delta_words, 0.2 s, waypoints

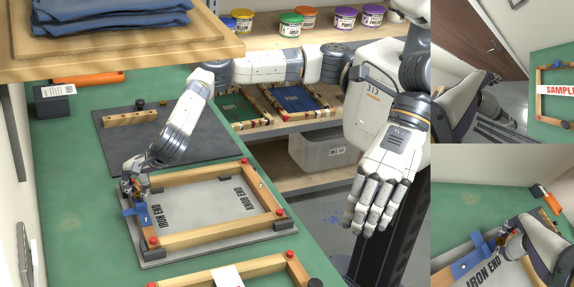R -166 859 1032, 0 100 -1, -81 1 59, 17, tips 15 29 124, 24 60 125, 6 63 125, -10 41 57, -21 41 52. L 264 512 612, 0 100 0, 59 0 81, 96, tips 15 12 123, 21 -106 124, 4 -106 125, -13 -107 122, -28 -104 102. Base. Camera 924, 3 56 83, 100 -5 0

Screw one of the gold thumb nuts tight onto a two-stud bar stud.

R right 1 up 1 cw 21 close 15t500508498i499495498m500495498r499501499l500500500 L right 1 tipaway 0 B500500500
